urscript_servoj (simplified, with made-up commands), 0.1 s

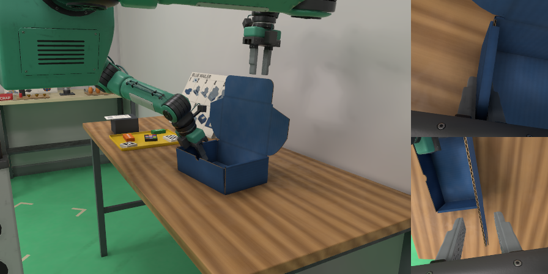R joints 87 20 -83 83 91 -98 -29, 623 -47 326, -9 0 -100, 100 4 -9, 40. L joints 48 34 -88 107 20 -76 84, 528 118 27, 48 2 -87, 3 -100 -1, 9. Torso joints 757. Base. Camera -101 -846 392, 54 81 -25, 83 -55 0
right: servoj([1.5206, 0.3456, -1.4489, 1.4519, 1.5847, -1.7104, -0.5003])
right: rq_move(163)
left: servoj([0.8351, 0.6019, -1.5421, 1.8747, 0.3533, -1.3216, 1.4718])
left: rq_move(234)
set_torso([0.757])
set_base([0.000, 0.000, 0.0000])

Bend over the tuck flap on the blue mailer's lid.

right: servoj([1.4853, 0.3471, -1.4767, 1.4503, 1.5567, -1.6676, -0.5070])
right: rq_move(199)
left: servoj([0.8189, 0.5887, -1.5526, 1.8457, 0.3178, -1.3088, 1.4885])
left: rq_move(254)
set_torso([0.762])
set_base([0.000, 0.000, -0.0001])
